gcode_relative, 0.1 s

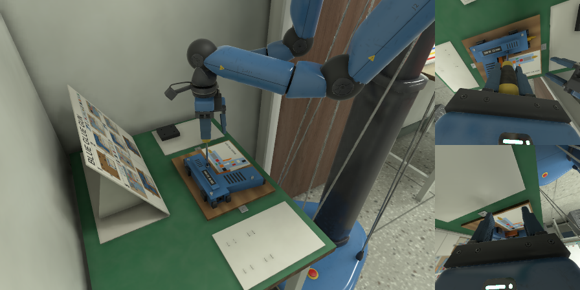R 366 -247 827, 9 49 -87, -98 18 0, 60. L 455 -81 963, 0 0 -100, -34 -94 0, 30. Base. Camera 660 542 1432, -28 -73 -62, -93 37 -1

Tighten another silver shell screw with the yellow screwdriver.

T2 G91 G1 X0.0 Y0.0 Z0.0 A0.0 B0.0 C0.0 S0.0
